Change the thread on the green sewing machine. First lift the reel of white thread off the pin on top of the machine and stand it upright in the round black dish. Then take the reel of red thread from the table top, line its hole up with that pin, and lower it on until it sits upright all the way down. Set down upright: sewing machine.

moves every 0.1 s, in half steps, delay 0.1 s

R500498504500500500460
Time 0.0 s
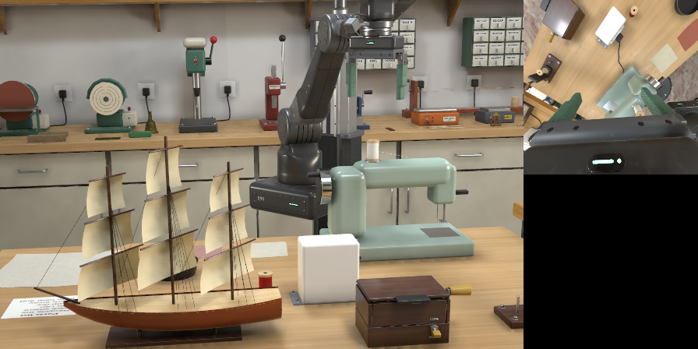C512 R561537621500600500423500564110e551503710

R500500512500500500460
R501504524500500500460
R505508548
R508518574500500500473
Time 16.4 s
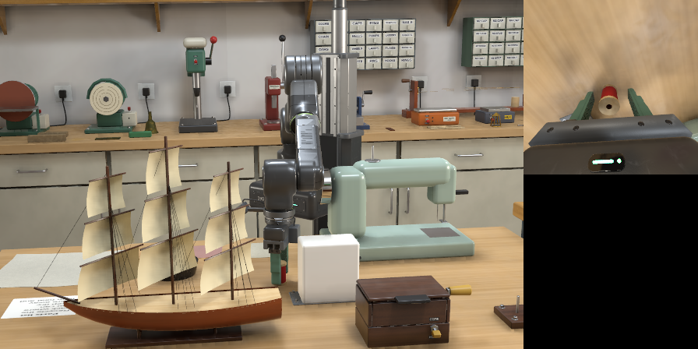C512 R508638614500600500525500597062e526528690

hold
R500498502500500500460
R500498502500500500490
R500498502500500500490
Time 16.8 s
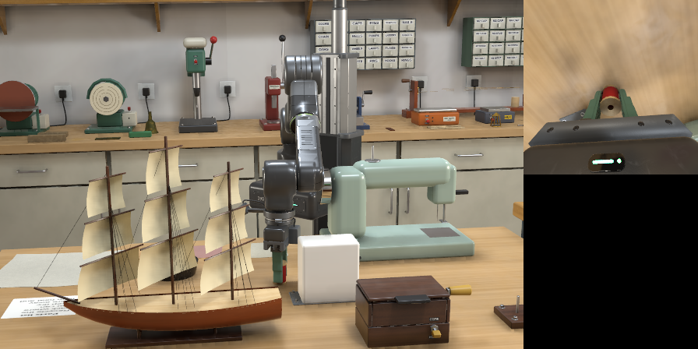C512 R508638614500600500525500597031e526528690

R500498504500500500490
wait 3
R500484502
R502466504
R506440508
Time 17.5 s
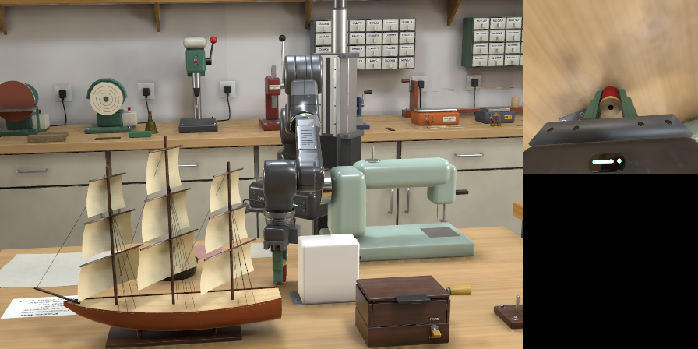C512 R508637614500600500525500597031e526528690

R512418514
R519402522
R527398527
R535400535
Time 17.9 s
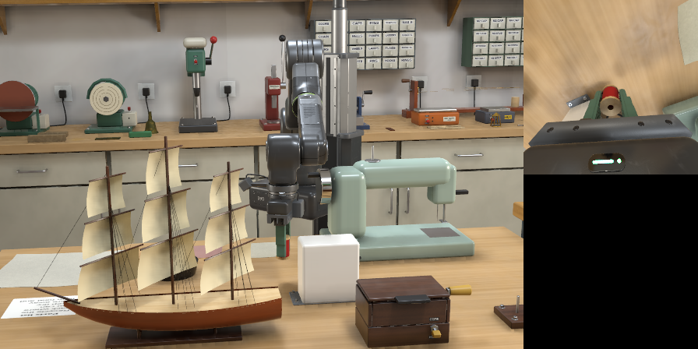C512 R511618617500600500525500597031e528513699

R541404541
R545410547
R549414549
R553418553
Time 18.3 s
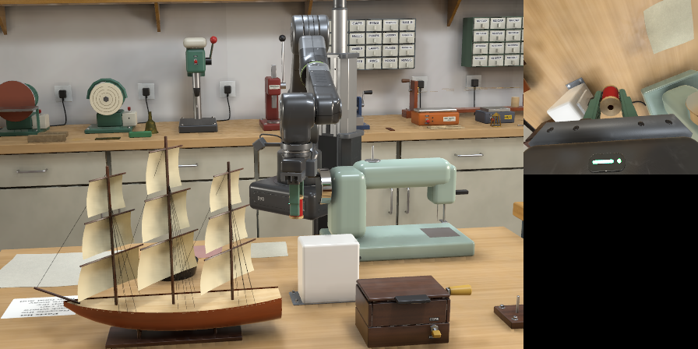C512 R519600624500600500525500597031e532502708

R557422557
R559426559
R562430560
R566434564
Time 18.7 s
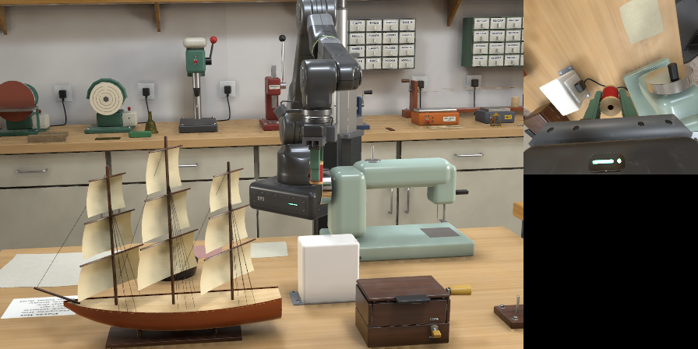C512 R532583636500600500525501597031e537489722

R568440566
R568444568
R570450568
R574456570
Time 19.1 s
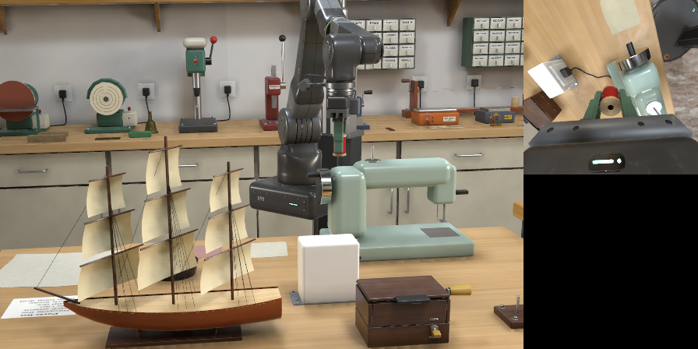C512 R547570650500600500525500597031e541480737

R574466572
R566484566
R553502555
R533514533
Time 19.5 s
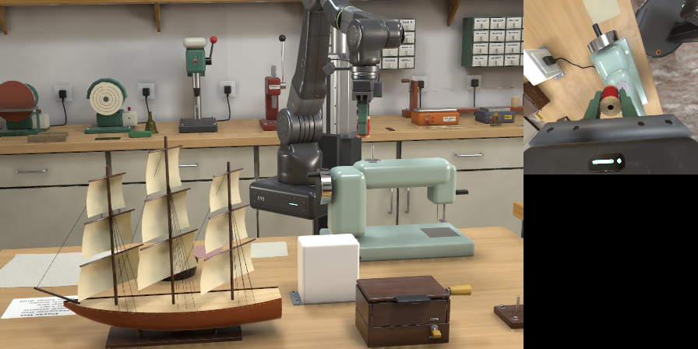C512 R563563664500600500525501597031e544474750

R516518516
R504512506
R500504504
hold
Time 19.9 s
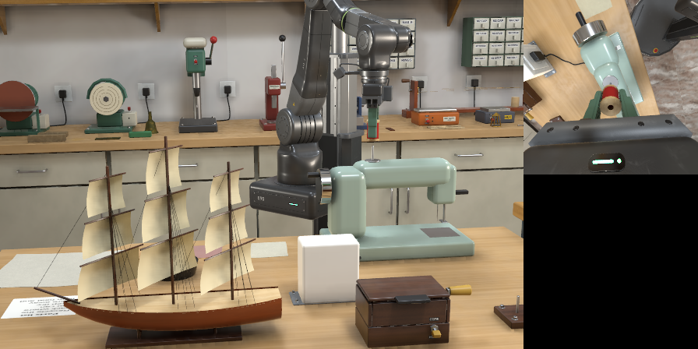C512 R568566669500600500525500597031e545474752

R498500502
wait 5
R498500500
hold
R498500502
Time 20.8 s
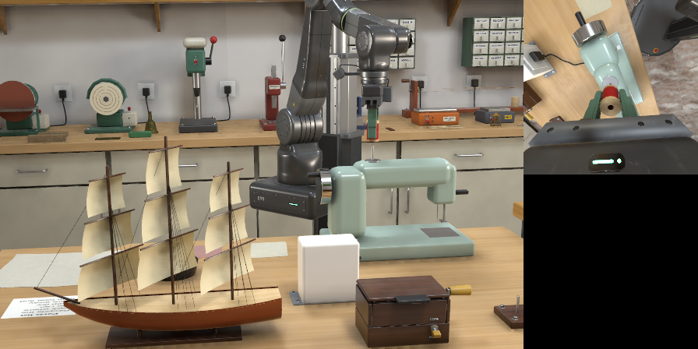C512 R568567669500600500525500597031e545474752

hold
R498498502
R498502502
R500510502
R500516502
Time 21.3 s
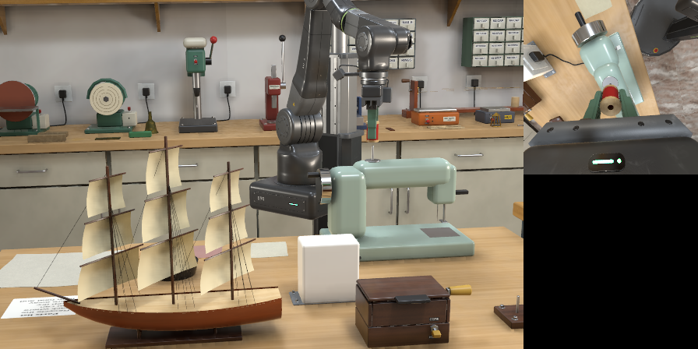C512 R568568669500600500525500597031e545474752

R500518502
R498516502
R498514502
R498510502
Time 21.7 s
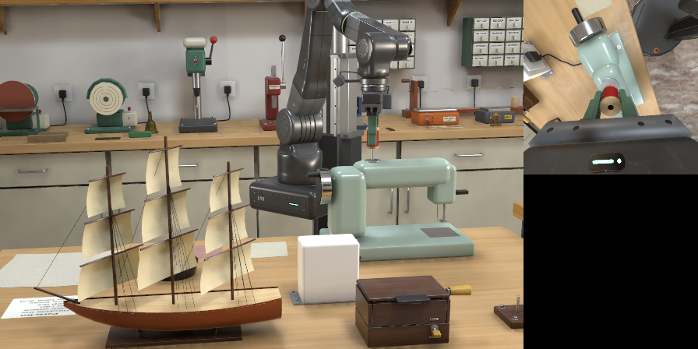C512 R568572669500600500525500597031e546475751

hold
hold
hold
R500508502
R498516502
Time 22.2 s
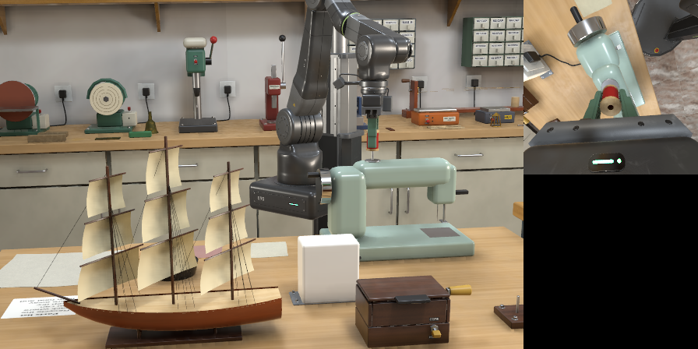C512 R568573669500600500525500597031e546475750

R498524500
R498526502
R500522502
R500512502500500500532
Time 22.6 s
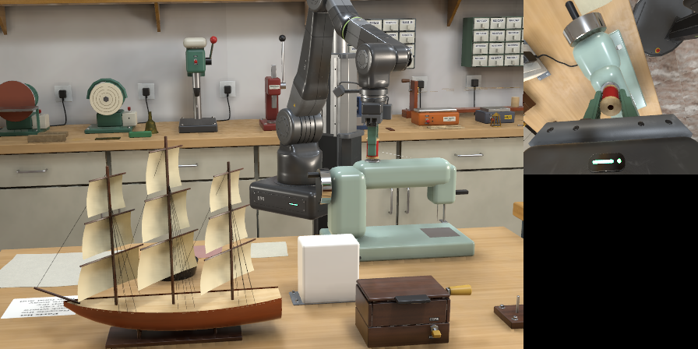C512 R568578669500600500525500597031e547476748

R498506502
R498506502
hold
hold
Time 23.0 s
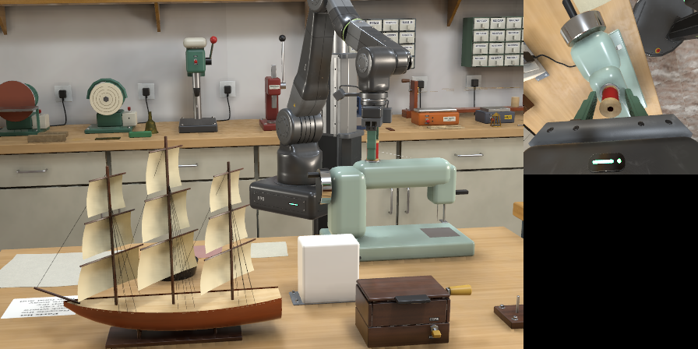C512 R568580669500600500525500597063e548476747

hold
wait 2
R500486502
R500470502
R498444502
